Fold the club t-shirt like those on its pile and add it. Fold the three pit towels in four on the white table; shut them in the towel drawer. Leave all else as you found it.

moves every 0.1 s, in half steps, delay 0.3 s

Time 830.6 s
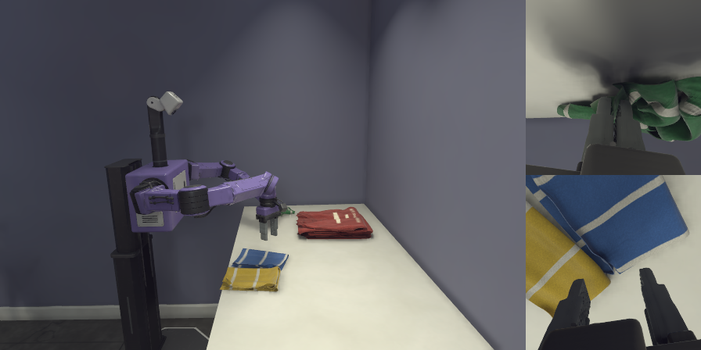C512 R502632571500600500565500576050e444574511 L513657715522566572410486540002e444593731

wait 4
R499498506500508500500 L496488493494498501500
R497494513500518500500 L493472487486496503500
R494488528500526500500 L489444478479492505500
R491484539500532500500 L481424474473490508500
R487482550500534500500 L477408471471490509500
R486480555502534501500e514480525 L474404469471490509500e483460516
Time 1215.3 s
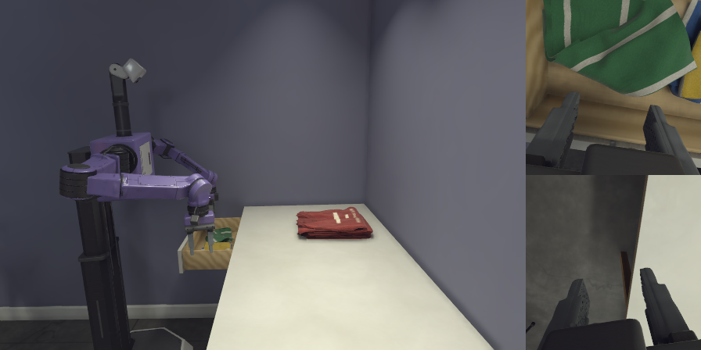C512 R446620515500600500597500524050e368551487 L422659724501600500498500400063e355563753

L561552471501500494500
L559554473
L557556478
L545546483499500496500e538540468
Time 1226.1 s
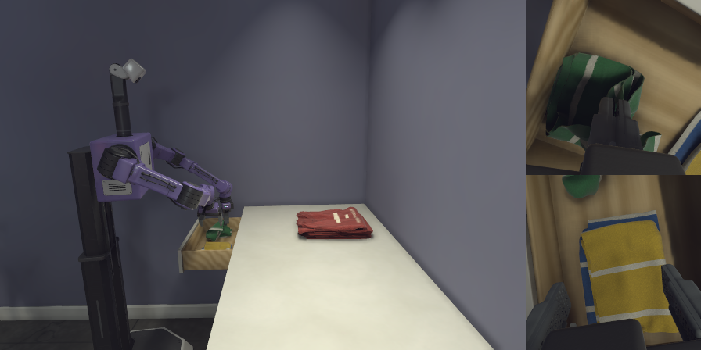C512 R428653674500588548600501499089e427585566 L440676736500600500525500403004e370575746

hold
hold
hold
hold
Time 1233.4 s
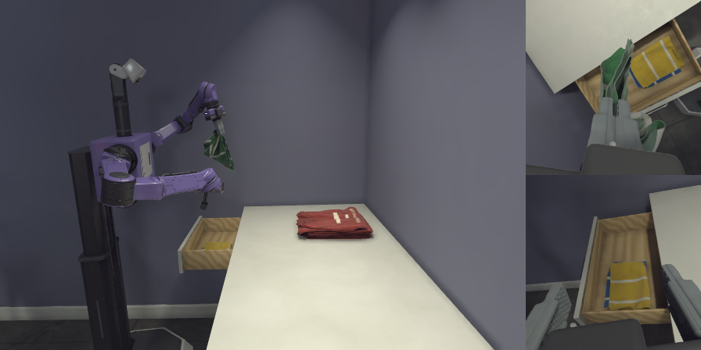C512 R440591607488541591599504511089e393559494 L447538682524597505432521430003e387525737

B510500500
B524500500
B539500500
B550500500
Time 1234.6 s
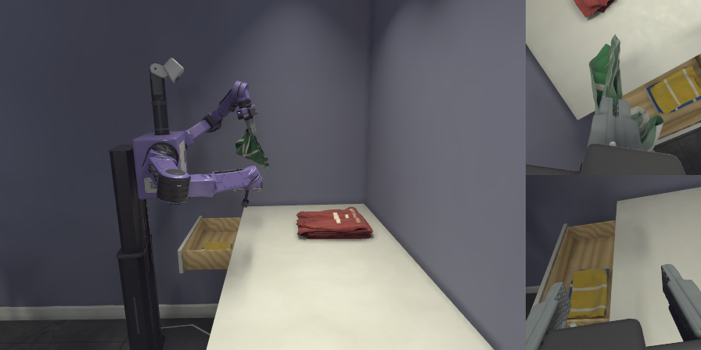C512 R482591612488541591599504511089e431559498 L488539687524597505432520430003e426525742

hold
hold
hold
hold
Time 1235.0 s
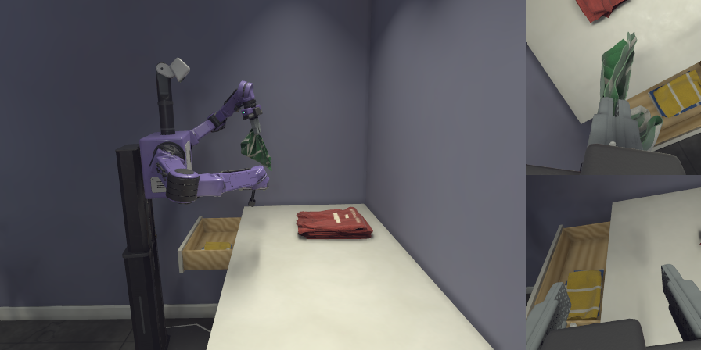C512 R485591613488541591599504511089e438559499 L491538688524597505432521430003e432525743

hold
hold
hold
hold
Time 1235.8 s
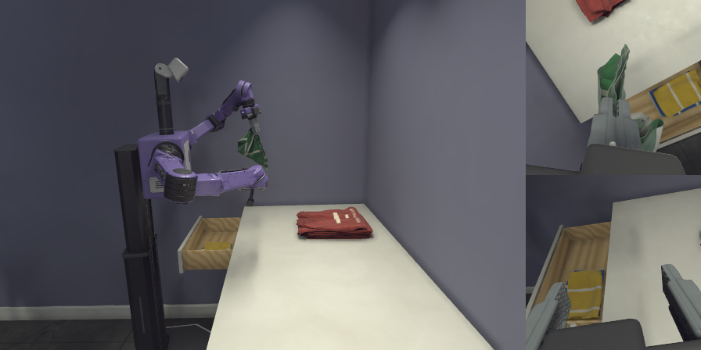C512 R485591613488541591599504511089e438559499 L491538688524597505432521430003e432525743

R499500496502504508500 L499498496500508500500
R500500492504508516497 L501498494500516500500
R501502487508516525500 L504498489500526500500
R501502485510520533497 L505496485500534500500
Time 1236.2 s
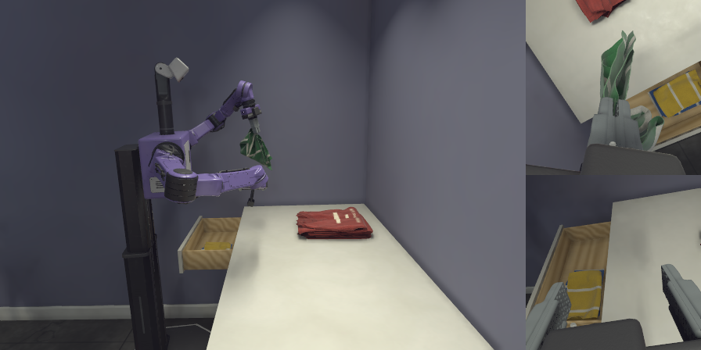C512 R485591613488541591599504511089e438559499 L491538688524597505432521430003e432525743

R498504484511522538500 L504494483500540500500
R500504484512524540497 L502494481500542500500
R501504485512524540500 L502494481500542500500
R501504487512524540497 L504496481500542500500
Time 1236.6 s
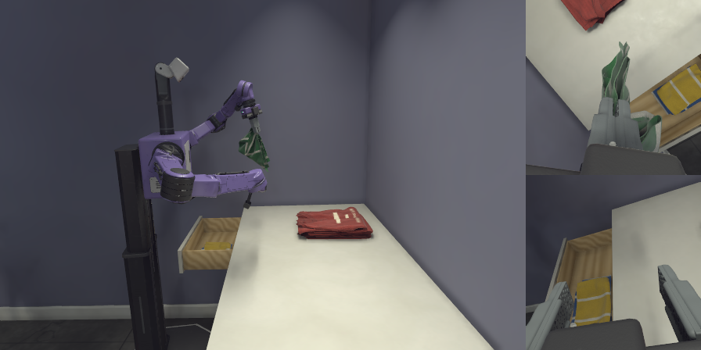C512 R485591611491535593598519503083e435559498 L492538686525597501422520441003e433526742

R501504487512522540500 L504496481500542500500
R500506490512522540497 L503496479500542500500
R502506489512524540500 L503496479500542500500
R502504491512524540497 L503496479500542500500e511506493
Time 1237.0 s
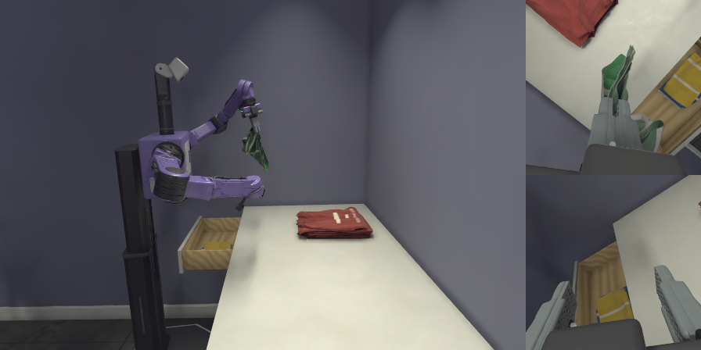C512 R485592609496527596591541492077e431557497 L492537683524597495410521462003e435528741

R503504493512524540500 L503496479498542500500
R501506496512522540500 L501496477498542500500
R500506498512518542500 L501496477500542500500
R500504500514514542497 L503496477500542500500e510498489
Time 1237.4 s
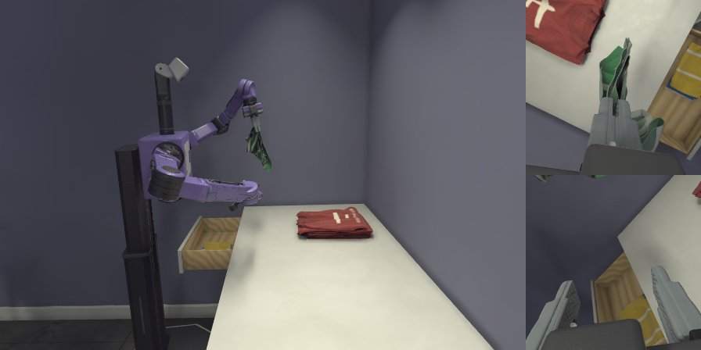C512 R485593607503521598579560485071e428556495 L493537680522597490404520482003e437530740

R498504500518510543500 L503494479500540500500
R498504500520506542500 L503494477500540500500
R499504502521506544500 L501494477500540500500
R497502503520504542497 L501496477500540500500e511496487
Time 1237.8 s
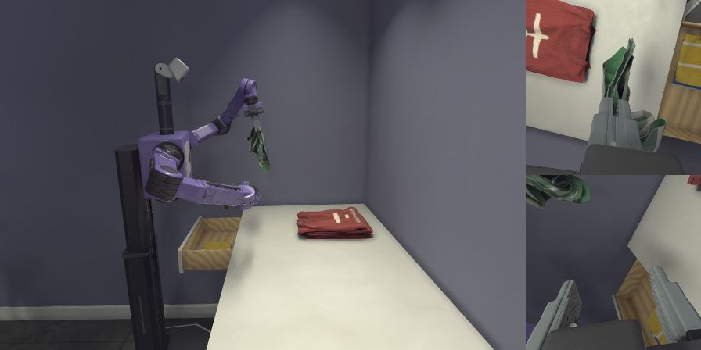C512 R485594607510515598557580482068e426556495 L493536675519597484402520508003e440530738

R497504505520504542500 L503496477500540500500e511496487
R497504505520504542500 L502496475500540498500
R499504506521506544500 L500496473500540498500
R497504507521506544497 L500496473500540500500e512492483
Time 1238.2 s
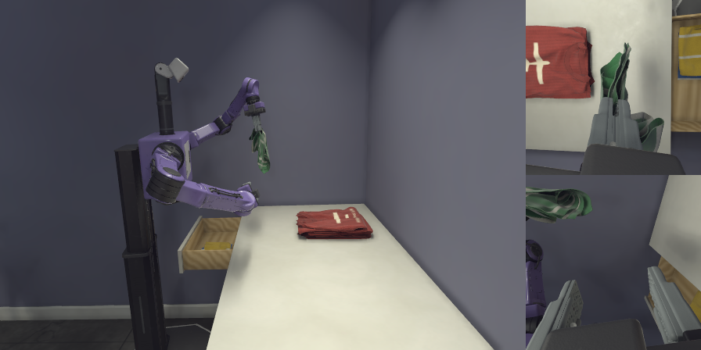C512 R485594607510506599535593491065e427557495 L494535672514597480407520530003e442530736

R497504507521504544500 L500496475500540500500e510490483
R498504509520504542500 L502494475500540500500
R498504511520504542500 L500494473500540500500
R498504511520504540500 L502496473500538500500e511488479
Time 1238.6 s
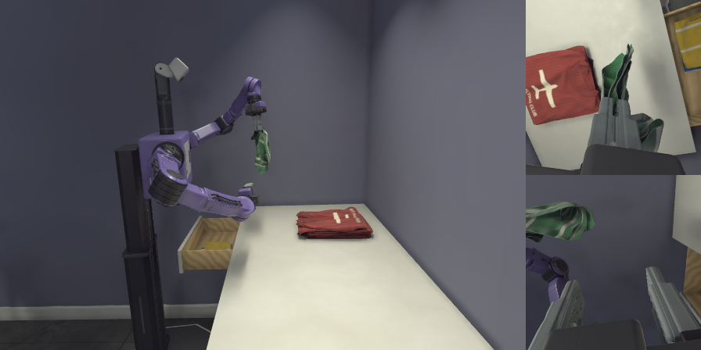C512 R485595608513497599510599502062e429559496 L494535667510597477416520551003e444529733

R498504509517504535500 L501498479500532500500
R499504506512504526500 L500498484500524500500
R499502504508502515500
L499498496500508500500
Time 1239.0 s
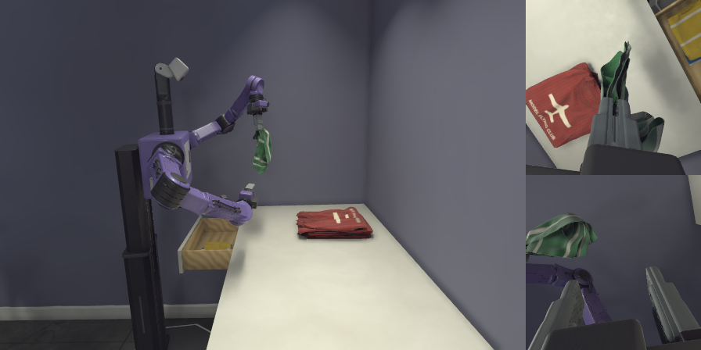C512 R484596610517489598486598514062e430562497 L494534663504597476430520569003e446528730

hold
hold
hold
hold
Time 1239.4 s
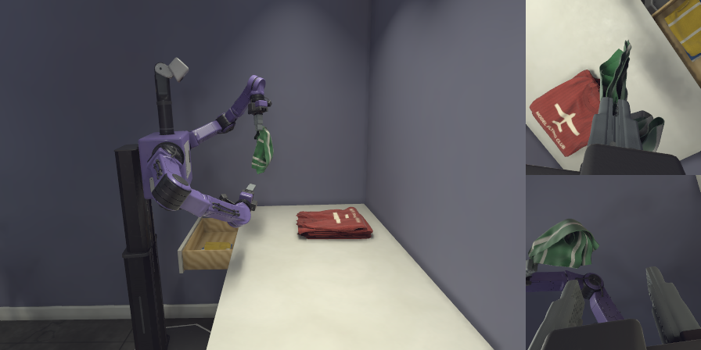C512 R484596610519486597477596518062e431563497 L494533661502597475436520574003e447527728

hold
R498498500
hold
hold
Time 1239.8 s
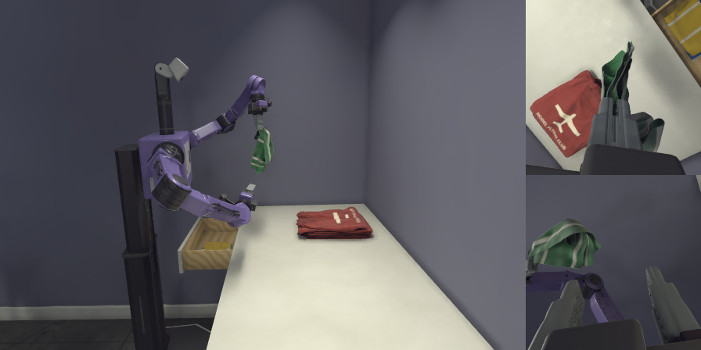C512 R484596610519486597477596518062e431563497 L494533661502597475437520575003e447527728

hold
hold
hold
hold
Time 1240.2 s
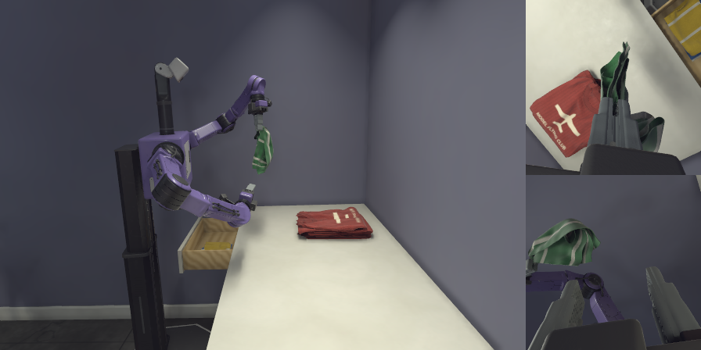C512 R484596610519486597477596518062e431563497 L494533661502597475436520575003e447527728

hold
hold
hold
hold
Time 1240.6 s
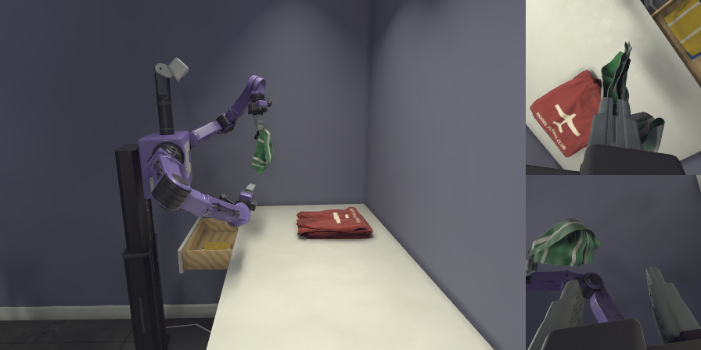C512 R484596610519486597477596518062e431563497 L494533661502597475436520575003e447527728

hold
hold
hold
hold
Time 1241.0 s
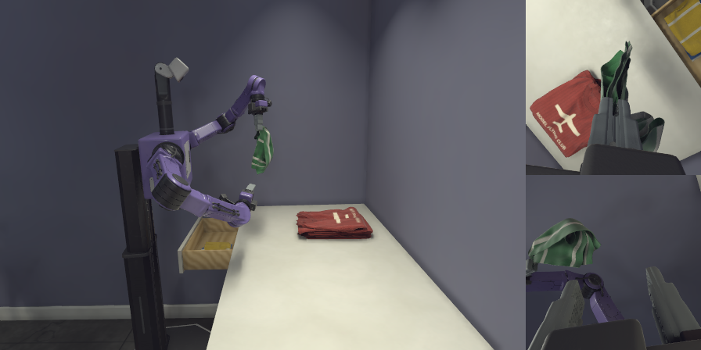C512 R484596610519486597477596518062e431563497 L494533661502597475436520575003e447527728

hold
hold
R497504507504498507497
R496510511510496516500
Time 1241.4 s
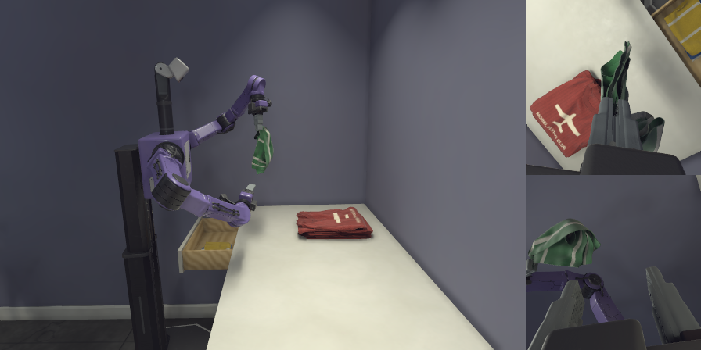C512 R484596610519486597477596518062e431563497 L494533661502597475436520575003e447527728

R494516518516492525500e517530512
R492520520520490532500e518538516
R491520523523490538500
R493520522524490540500
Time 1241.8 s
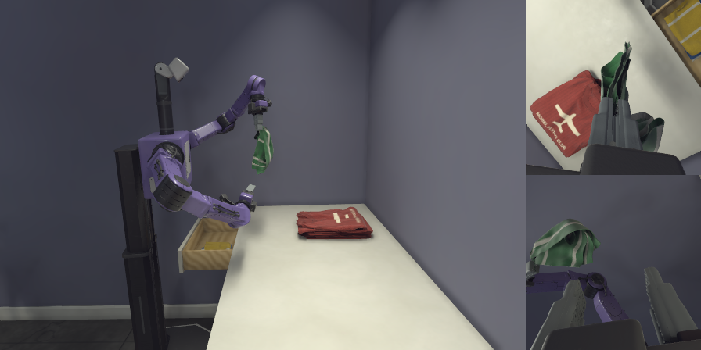C512 R484597611518484597472594521059e432564498 L494533661502597475436520575003e447527728

R495518522524488540497
R494516520524488540500
R495514515524488540500
R497510513524488540500
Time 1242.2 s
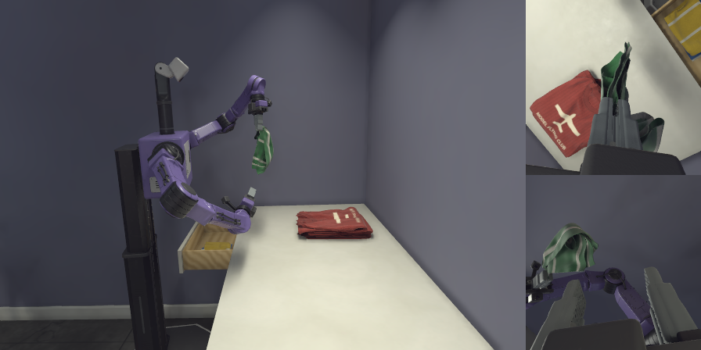C512 R483600615517475595452582530059e435570501 L494533661502597475436520575003e447526728

R498504511523486538500
R500502508523486538500
R499500506523482538500
R499500504523480538497
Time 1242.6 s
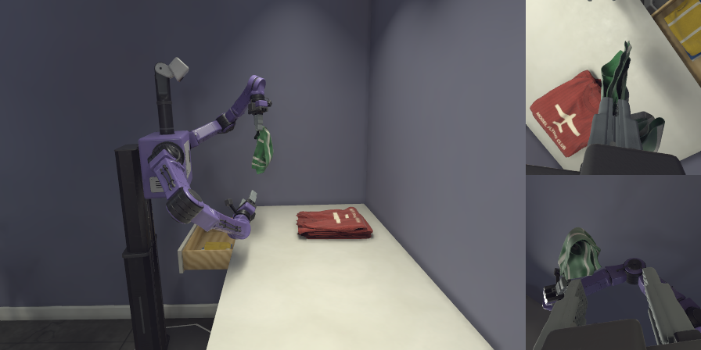C512 R482602618517466592432564536056e438576504 L494533661502597475436520575003e447527728

R499498504523478536500
R499498504521480536500
R499498504521480536500
R500498502521478536500
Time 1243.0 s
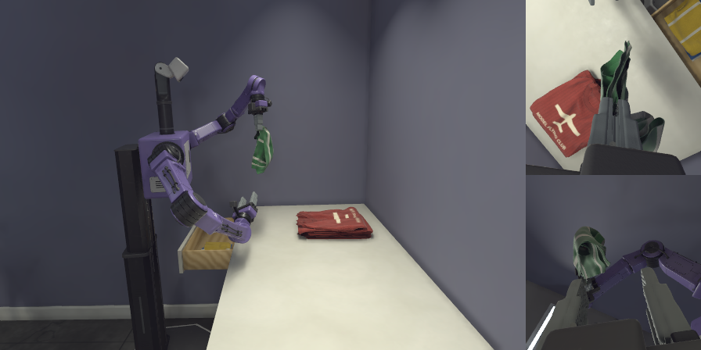C512 R482602619516457589417542535053e440580507 L494533661502597475436520575003e447526728

R500498502523478536500
R502498500523478536497
R500498500519484528500
R502498500513488521500
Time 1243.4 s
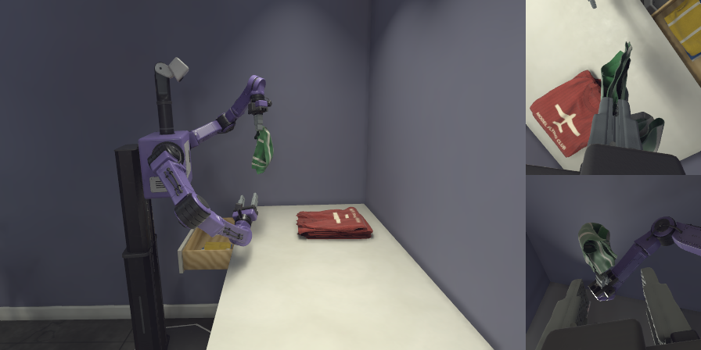C512 R482602619515450585407523530053e442583510 L494533661502597475436520575003e447526728

hold
R500500500503496505500
hold
hold
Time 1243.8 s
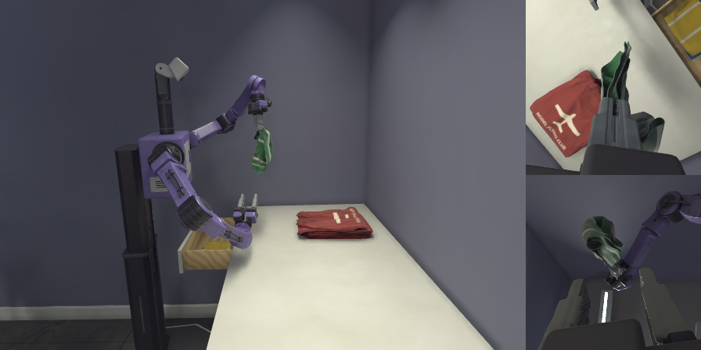C512 R482602619516443581402502520050e444585512 L494533661502597475436520575003e447526728

hold
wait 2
R503498505499504494500
R509496512499510486497
R517492521498516476500
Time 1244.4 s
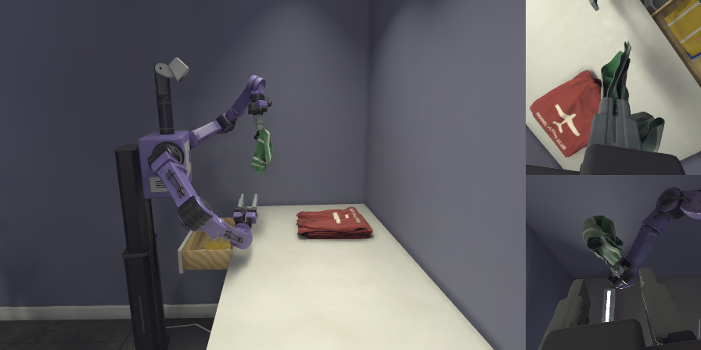C512 R482602619516443580402500519050e444586513 L494533661502597475436520575003e447527728

R521490526496520468500
R521488528496524464500e509520520
R521488530495524462496
R519488528495526462500
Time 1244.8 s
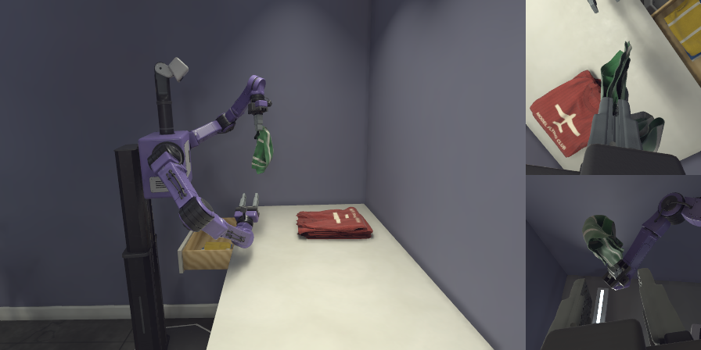C512 R483601621515442580403507524047e445587514 L494533661502597475436520575003e447526728

R519488528495526462500
R515488529495524462500
R513486530495524462496
R509484531497524462500
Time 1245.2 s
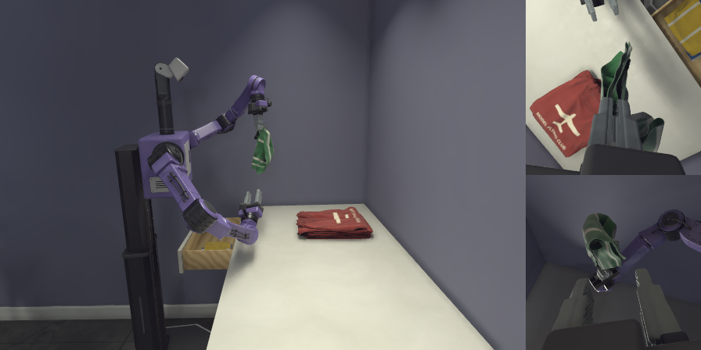C512 R487599626514441579412530538043e446590517 L494533661502597475436520575003e447527728

R505484532497526462497
R504482532497526462500
R504480532497526462497
R504478534497524462500
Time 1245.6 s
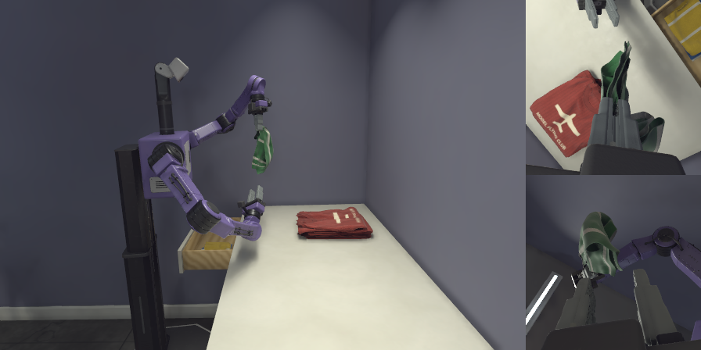C512 R490597631512440579427549548035e449591521 L494533661502597475436520575003e447527728

R502478534495524462497
R500476535495524462500
R502476533497524464500
R500478527499520469500
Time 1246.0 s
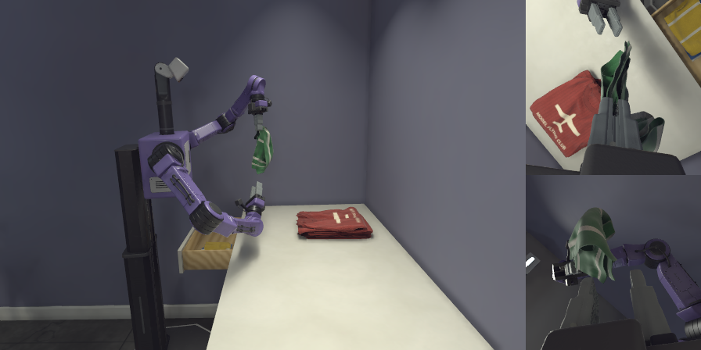C512 R490594637509439578448564556029e450593524 L494533661502597475436520575003e447527728

R501484520499516478500
R500490510499510486500
hold
hold
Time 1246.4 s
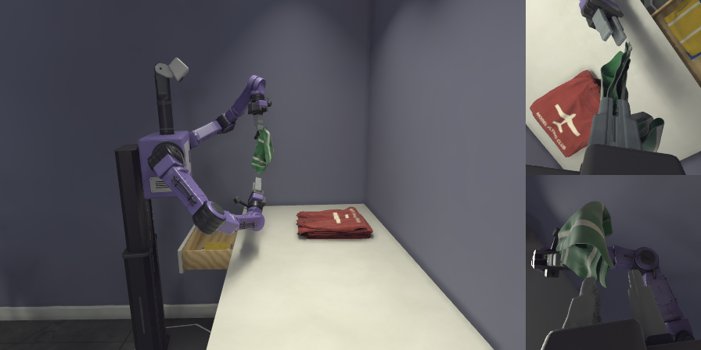C512 R490590642507438578467573560030e452595528 L494533661502597475436520575003e447527728

hold
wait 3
R504494507500500500497
R509488512500500500495
R512484518
